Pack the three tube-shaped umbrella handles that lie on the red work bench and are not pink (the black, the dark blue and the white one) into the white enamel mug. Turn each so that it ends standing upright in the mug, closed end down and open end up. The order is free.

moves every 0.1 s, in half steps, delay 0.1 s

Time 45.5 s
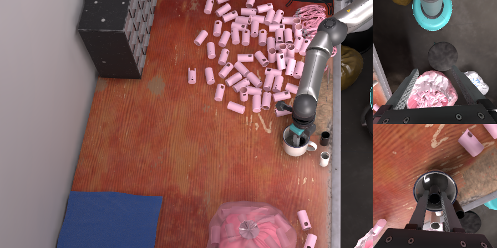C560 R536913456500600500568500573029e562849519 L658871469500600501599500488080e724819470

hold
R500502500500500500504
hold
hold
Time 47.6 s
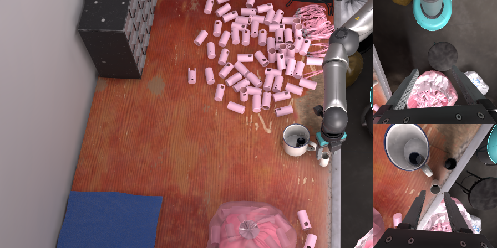C560 R556907441500600500596500529044e569847507 L658871469500600501599500488080e724819470

hold
R500504500
R500512500
R500522500
R502532501
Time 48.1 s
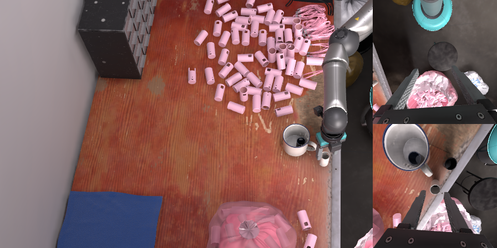C560 R556908441500600500596500529044e569848507 L658871469500600501599500488080e724819470

R502530501
R500522500
R500512500
hold
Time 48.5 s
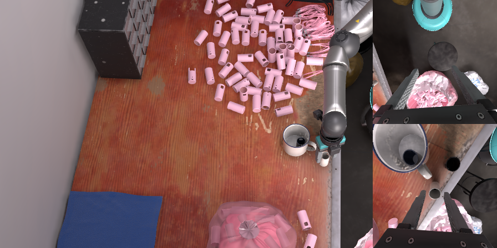C560 R556914441500600500596500529044e570850507 L658871469500600501599500488080e724819470

hold
R501500498500500500483
hold
hold
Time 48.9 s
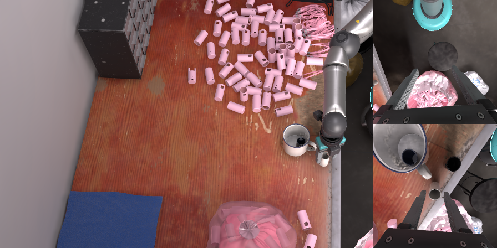C560 R556914441500600500596500529038e570851507 L658871469500600501599500488080e724819470

hold
hold
R500500500500500500496
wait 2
R500484500
R500464500
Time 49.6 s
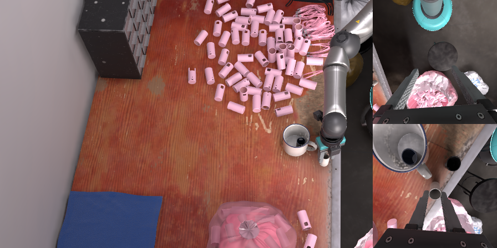C560 R556914441500600500596500529029e570851507 L658871469500600501599500488080e724819470

R500436500
R497416503
R488414511500508500500
R478430523500516500500
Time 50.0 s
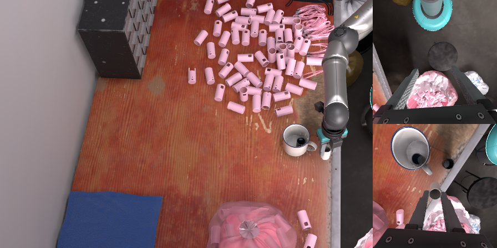C560 R555899441500600499596500528029e568846508 L658871469500600501599500488080e724819470

R456458544501530498500
R439484564501544498500
R431498570500550500500
R434502567500548500500
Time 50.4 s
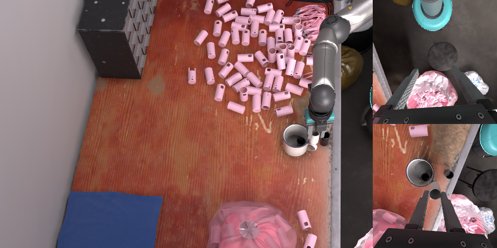C560 R545891452500600500600500502029e562842515 L658871469500600501599500488080e724819470

R448504553500536500500
R467502535500522500500
R486500517503510500500
R496500505
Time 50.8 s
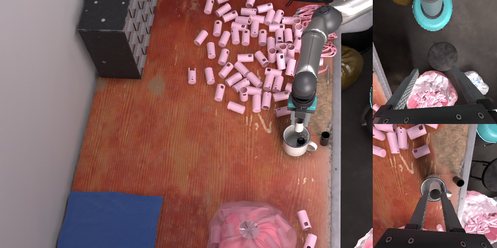C560 R535891462500600500598500478029e557842525 L658871469500600501599500488080e724819470

R500502500500500500500
hold
hold
R498508499
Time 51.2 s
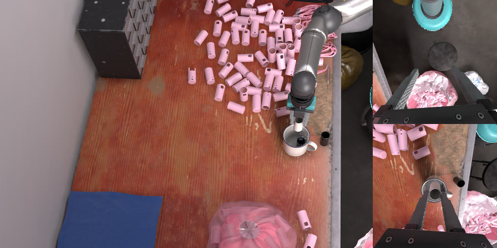C560 R535892462500600500597500477029e557842525 L658871469500600501599500488080e724819470

R498518499
R498532499e500504503
R498542499
R498548499
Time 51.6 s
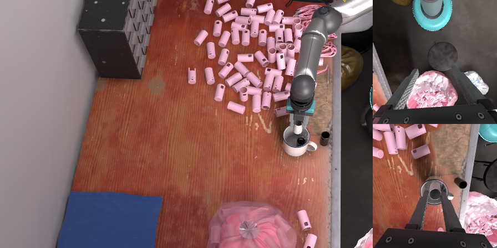C560 R534897462500600500597500478029e557842525 L658871469500600501599500488080e724819470

R500554500
R500552500
R500546500
R500536500
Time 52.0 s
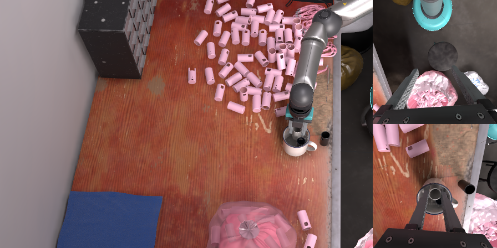C560 R534908462500600500597500478029e558846525 L658871469500600501599500488080e724819470

R499528502
R500518500
R500510500
R500506500
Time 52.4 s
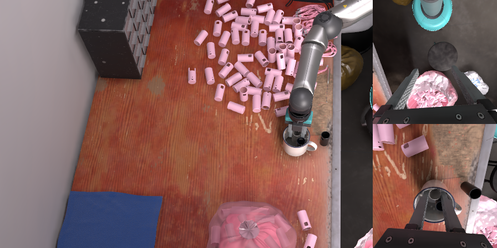C560 R534913462500600500597500477029e559848525 L658871469500600501599500488080e724819470

hold
hold
R500500500
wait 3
R500502500500500500510
R500502500500500500504
R500498500
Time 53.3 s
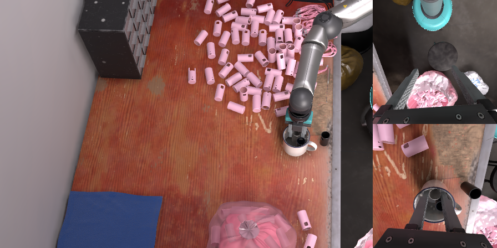C560 R534913462500600500597500477032e559849525 L658871469500600501599500488080e724819470

R500490500
R500478500
R502460501
R508450499500506500511
